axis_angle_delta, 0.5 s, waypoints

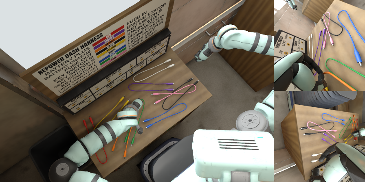R 459 -368 166, 56 -31 -77, -22 84 -50, 11, tips 14 23 90, 15 56 91, 5 37 62. L 444 28 67, 19 13 -97, -35 93 5, 0, tips 14 -32 91, 16 -43 92, 6 -38 53. Base. Camera 242 160 1075, 25 -18 -95, -60 -80 0

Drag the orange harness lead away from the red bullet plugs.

right position: 0.0 0.0 0.0; gripper: 1.0; thumb: 0.0 0.0 0.0; index: 0.0 0.0 0.0; middle: 0.0 0.0 0.1
left position: 0.8 -1.7 -5.1; rotation: -0.01 -0.99 -0.14 2.9; gripper: 0.1; thumb: 0.2 -0.8 -0.4; index: 0.1 0.7 -0.4; middle: 0.0 0.0 0.0
